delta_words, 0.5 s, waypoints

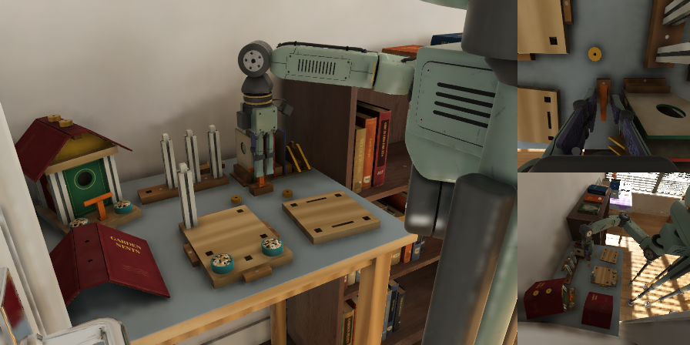R -10 363 839, 0 100 0, -45 0 89, 24. Base. Camera 432, -2 41 91, 100 4 0

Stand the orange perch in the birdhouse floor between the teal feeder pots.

R down 10 tipaway 0 close 24 B500500500
